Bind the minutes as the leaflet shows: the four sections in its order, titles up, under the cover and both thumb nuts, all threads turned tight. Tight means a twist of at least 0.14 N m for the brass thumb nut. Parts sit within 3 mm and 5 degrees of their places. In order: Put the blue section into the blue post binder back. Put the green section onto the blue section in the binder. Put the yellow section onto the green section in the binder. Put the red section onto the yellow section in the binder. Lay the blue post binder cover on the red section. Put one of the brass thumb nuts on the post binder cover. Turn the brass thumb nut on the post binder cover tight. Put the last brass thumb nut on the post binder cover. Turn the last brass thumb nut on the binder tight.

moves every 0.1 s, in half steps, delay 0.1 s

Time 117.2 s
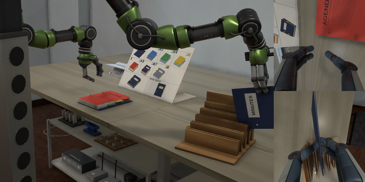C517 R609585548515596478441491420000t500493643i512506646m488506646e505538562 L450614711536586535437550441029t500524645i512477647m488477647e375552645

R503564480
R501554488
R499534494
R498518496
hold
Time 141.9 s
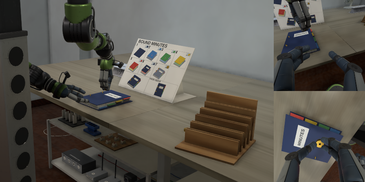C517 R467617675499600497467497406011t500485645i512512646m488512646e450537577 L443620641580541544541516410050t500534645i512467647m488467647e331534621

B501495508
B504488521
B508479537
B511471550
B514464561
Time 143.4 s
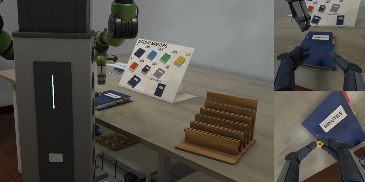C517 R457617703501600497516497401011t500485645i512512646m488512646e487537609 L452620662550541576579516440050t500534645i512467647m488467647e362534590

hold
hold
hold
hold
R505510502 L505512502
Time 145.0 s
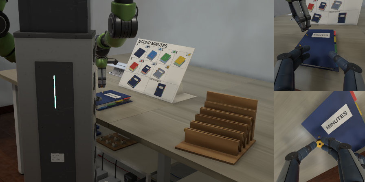C517 R458621703500600497516497401011t500485645i512512646m488512646e487537610 L453626663550541577578517440050t500534645i512467647m488467647e367536594

R507520501 L500520500
R507520501 L502522499
R507518501t500510496i500490496 L502520499
R506516499 L502516499
R504512500 L499512498498500501500
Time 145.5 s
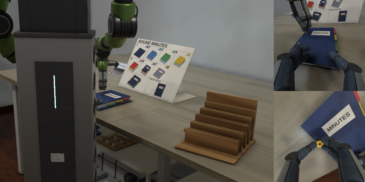C517 R459625704500600497516497401011t500485645i512512646m488512646e487537612 L453629663550540577578516440048t500533645i512467647m488467647e370536597

R502510499
R502510499
R500510500 Lt500503501
R500510500 Lt500504501
R500508500
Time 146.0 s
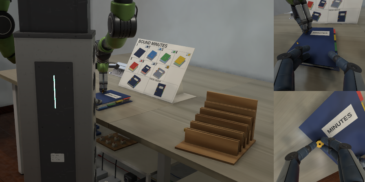C517 R460628704500600497516498401011t500485645i512512646m488512646e486536613 L453629663551540576578515440048t500532645i512467647m488467647e371536597

R502506499
Lt500505501
hold
Lt500506501
hold
Lm500499500
R502500499500504500500 Lt500506502
R501502497500528500500 Lt500507502
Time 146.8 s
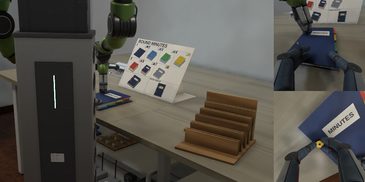C517 R459628704500600498515498401011t500484645i512511646m488512646e486536613 L453629663551540576578515440048t500533645i512467647m488467647e371536597

R501502497499558498500
R502500499500584500500 Lt500507501
R502500499500608500500i500493497
R502500499500626500500
R502500499502642499500 Lt500508501
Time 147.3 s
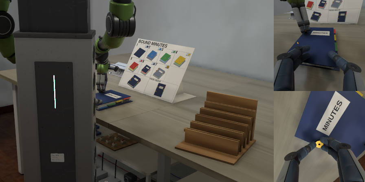C517 R460628703498600497454496411011t500483645i512511646m488511646e484536617 L453629663551540576579515440049t500533646i512467647m488467647e370536597

R504500498501654497500
R504500498501658497500
R504500498499660498500 Lt500508500
R504500498499660498500
R503500496497660499500
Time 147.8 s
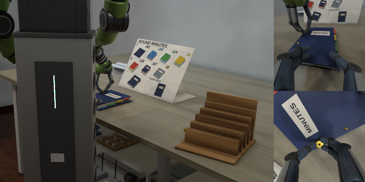C517 R460629703496600501400496497010t500484645i512511646m488511646e477532631 L453629664551540576579515440050t500534645i512467647m488467647e371536597

R503500496497660499500 Lt500508501
R503500496497658499500
R502498495496658500500
R500498496496658500500
R500498496496660502500
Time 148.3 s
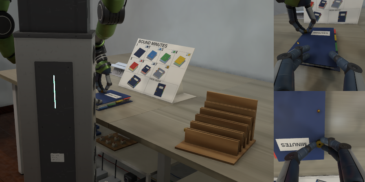C517 R460629703498600504441496580010t500484645i512511646m488512646e474525647 L453629664551540576579515440050t500534645i512467647m488467647e371536597

R501500497496660502500
R501500497496660502500
R501500497498660501500
R499500498498658501500
R499500498499658503500
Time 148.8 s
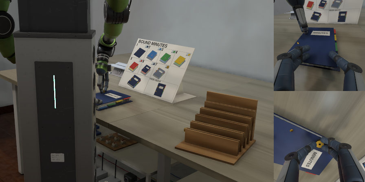C517 R459629703502600503543496590010t500484645i512512646m488512646e481527645 L453629664551540576579515440050t500534645i512467647m488467647e370536597

R499500498499658503500
R500500500501660502500
R500500500501660502500
R500500500501660502500
R502498499504658503500
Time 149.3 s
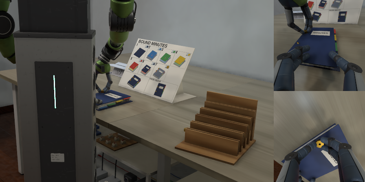C517 R459629703504600499600496506010t500484645i512512646m488512646e486534628 L453629664551540576579515440050t500534645i512467647m488467647e370536597

R502498499503656501500
R502498499503644501500
R502500499503628501500
R502500499504612500500
R500498500504590500500
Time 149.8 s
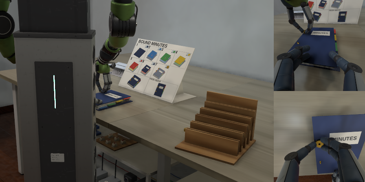C517 R459629703501600496557496418011t500484645i512511646m488511646e487536616 L453629664551540576579515440050t500534645i512467647m488467647e370536597

R500498500504558500500 Lt500508502
R500498500504530500500
hold
Lt500508501
hold
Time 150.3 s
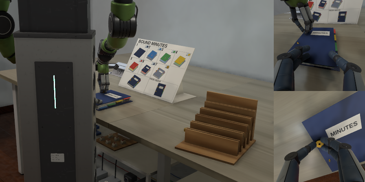C517 R459629704500600497540497408011t500484645i512511646m488511646e487536613 L453629663551540576579515440050t500534646i512467647m488467647e370536597

hold
R502496499t500507498i500496499m500495498
R502494499502492499500t500501500i500499500m500499500
R502494499501474497500t500499500i500501500m500501500 Lt500509500
R502496499501450497500t500498500i500503500m500503500
R500496500502420499500t500497500i500504500m500504500
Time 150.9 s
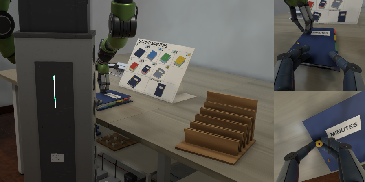C517 R459628703501600497549497413015t500481645i512513646m488513646e487536613 L453629663551540576579515440050t500534645i512467647m488467647e370536597

R500498500502398499500t500495500i500507500m500508500
R500498500501380502500t500494500m500507500
R498498501501364502500i500505500
R498498501502350504500t500499500
R498498501502340504500t500502500
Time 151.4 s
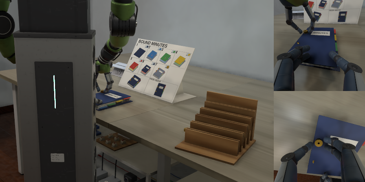C517 R459628703504600499597496474029t500475646i512521646m488521646e486535622 L453629664551540576579515440050t500534645i512467647m488467647e371536597

R498498501499336503500m500501500
R500496500498336501500
R502496499498336501500
R503496496497336499500 Lt500508501
R503498496497336499500
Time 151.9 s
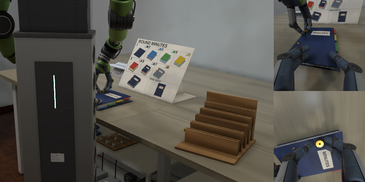C517 R459628703501600504566496575027t500477645i512521646m488521647e483530640 L453629664551540576579515440050t500534645i512467647m488467647e370536597

R504498495496334497500
R505498497496334497500
R505496497498334496500
R504496500499334498500
R504498500501334497500
